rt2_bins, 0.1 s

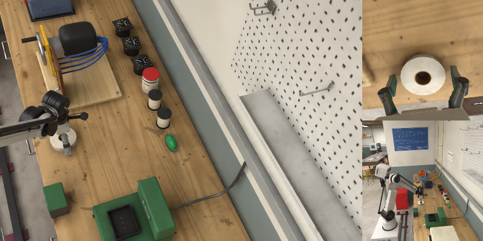R 460 365 8, 0 0 -100, 0 -100 0, 126. Camera 405 -561 1484, 30 48 -82, 92 -38 11

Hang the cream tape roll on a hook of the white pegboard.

0 128 128 128 128 128 128 81
